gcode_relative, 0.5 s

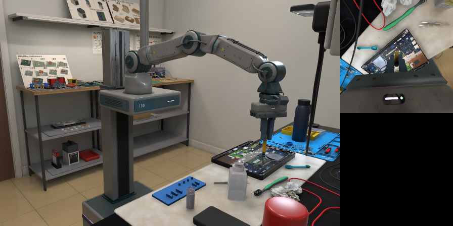R 775 4 131, 2 1 -100, -55 -83 -2, 10. Base. Camera 1150 -848 409, -69 69 -23, 70 71 2

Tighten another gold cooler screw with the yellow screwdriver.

G91 G1 X-3.0 Y-1.9 Z-0.1 A0.6 B0.9 C-57.2 S0.0
